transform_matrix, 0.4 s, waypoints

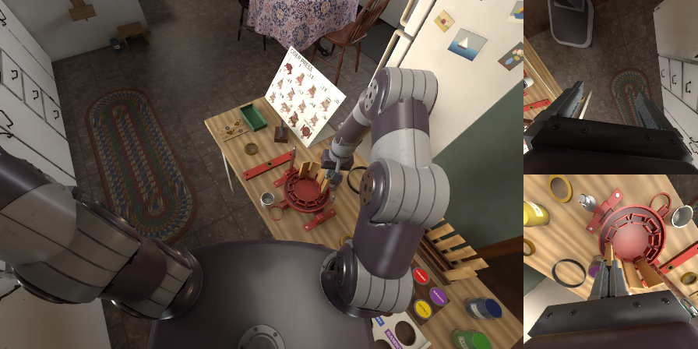R 435 -250 217, -1 0 -100, 11 99 0, 7. L 211 436 371, 0 0 -100, 1 100 0, 94. Base. Camera 9 0 959, 50 0 -87, -1 -100 0
right matrix: -0.994 0.110 -0.006 0.435 0.110 0.994 -0.002 -0.250 0.006 -0.003 -1.000 0.217; gripper: 0.007
left matrix: -1.000 0.010 -0.004 0.211 0.010 1.000 0.003 0.436 0.004 0.003 -1.000 0.371; gripper: 0.094
base: 0.000 0.000 0.000

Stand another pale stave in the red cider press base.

right matrix: -0.994 0.110 -0.006 0.434 0.110 0.994 -0.001 -0.250 0.006 -0.002 -1.000 0.210; gripper: 0.000
left matrix: -1.000 0.010 -0.003 0.211 0.010 1.000 0.005 0.436 0.003 0.005 -1.000 0.371
